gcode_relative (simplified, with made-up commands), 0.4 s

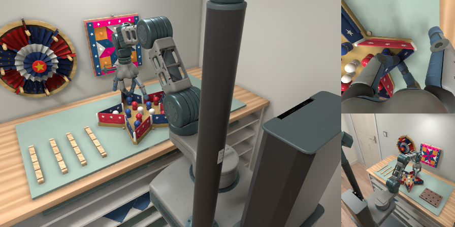R 666 -24 73, -1 -3 -100, 40 -91 2, 0, tips 0 -7 156, 98 0 155, 0 9 156, -98 0 155. Base. Camera -294 425 630, 68 -49 -55, -59 -81 -1

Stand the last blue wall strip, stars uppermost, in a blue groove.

G91 G1 X-1.4 Y-0.1 Z39.0 A0.0 B0.0 C0.0 S24.0
M100 (thumb) 0.0 -18.2 2.0
M100 (index) 15.4 0.0 -8.7
M100 (middle) 0.0 18.5 3.2
M100 (ring) -15.4 0.0 -8.7
